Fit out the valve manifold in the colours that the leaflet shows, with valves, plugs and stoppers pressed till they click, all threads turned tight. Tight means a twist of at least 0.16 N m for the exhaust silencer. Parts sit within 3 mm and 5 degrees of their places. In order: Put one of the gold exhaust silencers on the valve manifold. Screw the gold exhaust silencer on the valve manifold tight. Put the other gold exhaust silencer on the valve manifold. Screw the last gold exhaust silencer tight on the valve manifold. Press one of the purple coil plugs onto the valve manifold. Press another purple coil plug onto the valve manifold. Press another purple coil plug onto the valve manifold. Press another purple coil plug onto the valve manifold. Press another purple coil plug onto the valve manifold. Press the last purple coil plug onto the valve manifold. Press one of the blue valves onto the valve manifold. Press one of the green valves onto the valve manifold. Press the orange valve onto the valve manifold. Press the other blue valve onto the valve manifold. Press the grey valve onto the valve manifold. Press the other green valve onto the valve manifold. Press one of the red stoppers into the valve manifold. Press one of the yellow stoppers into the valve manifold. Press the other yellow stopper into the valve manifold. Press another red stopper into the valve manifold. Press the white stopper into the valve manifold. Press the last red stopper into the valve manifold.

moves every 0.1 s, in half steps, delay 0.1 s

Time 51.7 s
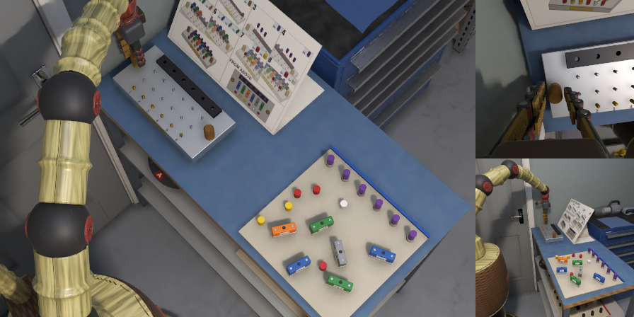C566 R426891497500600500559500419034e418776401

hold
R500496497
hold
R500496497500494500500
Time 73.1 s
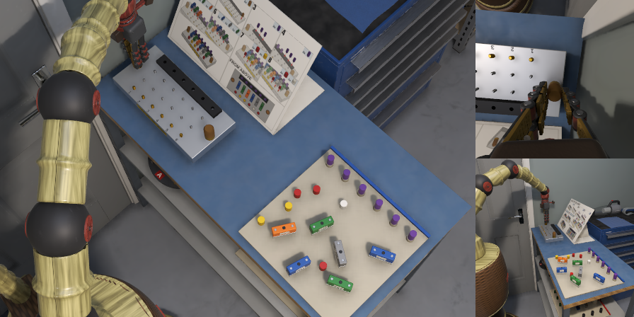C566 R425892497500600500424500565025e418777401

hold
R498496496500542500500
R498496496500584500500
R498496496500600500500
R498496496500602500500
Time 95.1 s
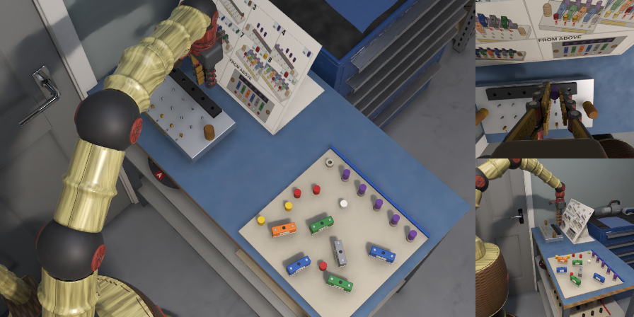C566 R469880475500600499565499424015e437764386

R415500566
R418502563501498501500
R425506558
R433510550
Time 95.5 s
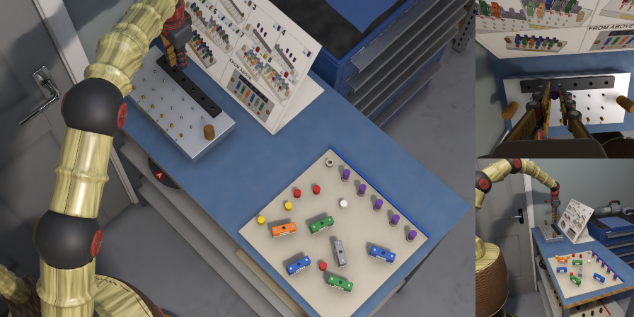C566 R452882490501600499566499425014e430771395

R449516537
R464518526503498500500
R480516512
R492510503
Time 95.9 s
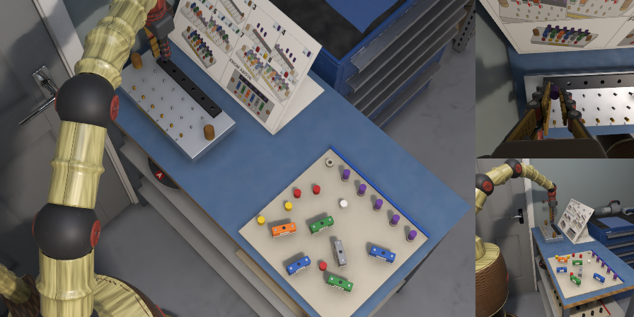C566 R443886496501600499567499426014e426776399

R499502499501500501500
hold
hold
hold
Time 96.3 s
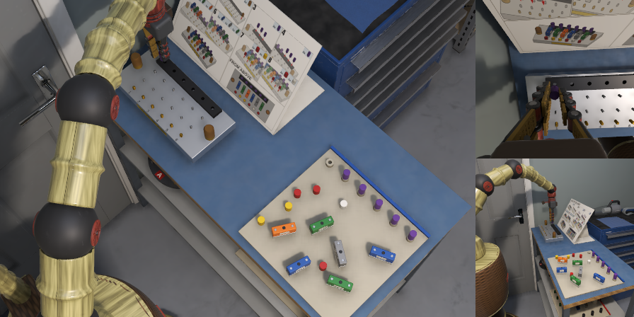C566 R443887496500600500567500426014e426777400

R498500496
R500502497
R501504499
R503504500
R503506500
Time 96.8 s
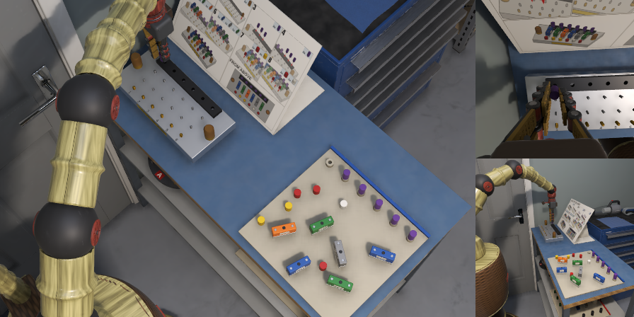C566 R443888497500600500567500426014e426778400

R501508499
R500508497
R498510496
R500518497
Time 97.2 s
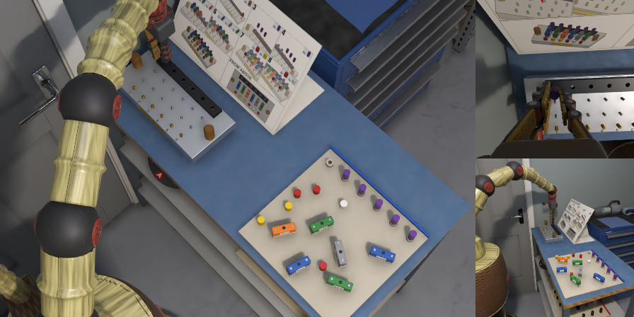C566 R444890497500600500567500426015e426779401

R500522497
R499524499
R499526499
hold
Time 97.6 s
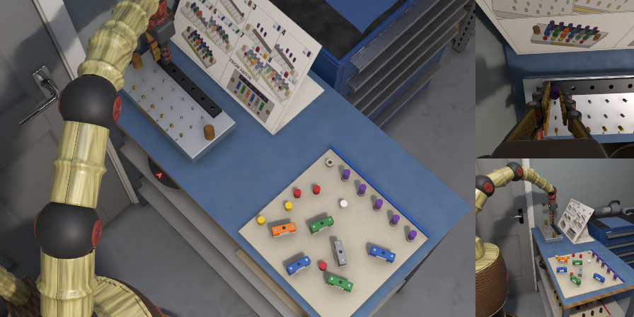C566 R444892497500600500567500426015e427780402

hold
R500512497
R500504497
R500498497
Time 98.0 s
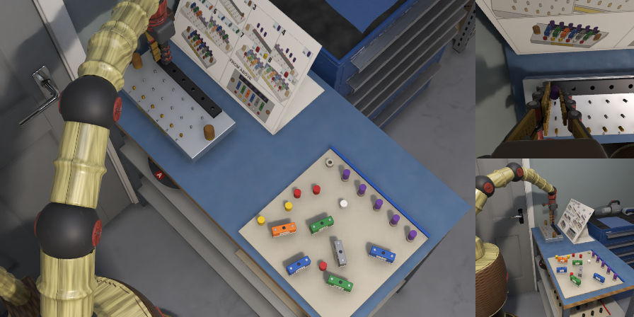C566 R444892497500600499567499426014e427781402

R500494497
hold
hold
R500494497503500500510
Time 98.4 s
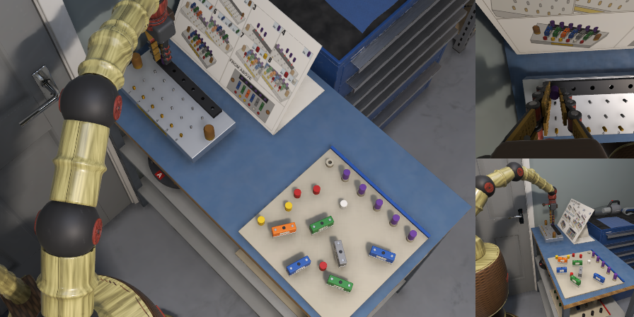C566 R444892497500600499567499426015e427780401

hold
hold
R499494499
hold
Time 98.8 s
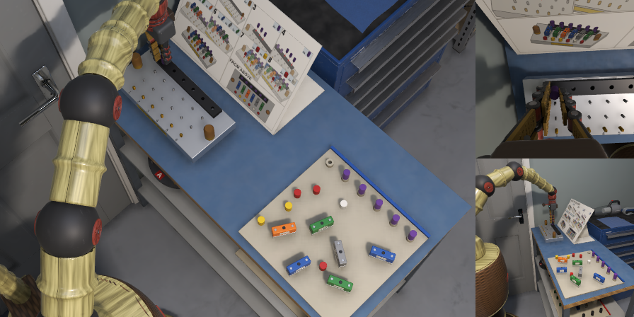C566 R444892497500600500567500426016e427779401

hold
hold
hold
hold
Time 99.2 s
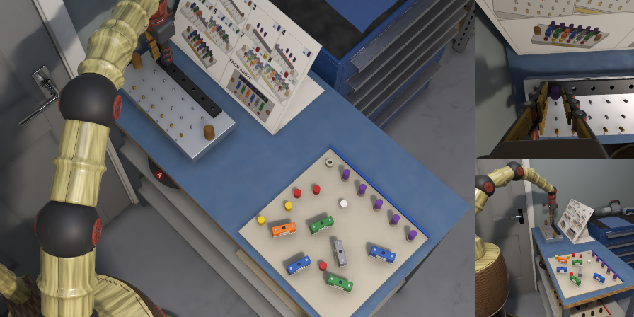C566 R444892497500600500567500426025e427779401

hold
R500476494
R503456491
R518440478500500500500
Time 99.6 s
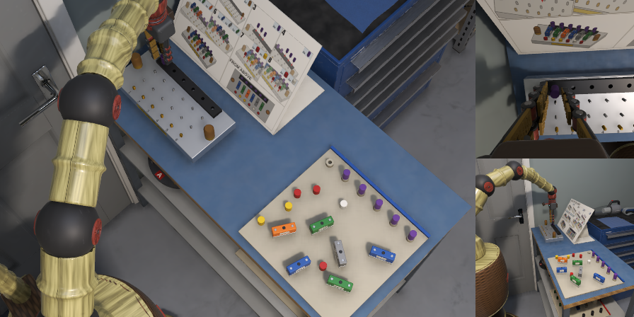C566 R444889497500600500567500426025e426778401

R537444458500500500504
R559460438
R572480422
R577496416
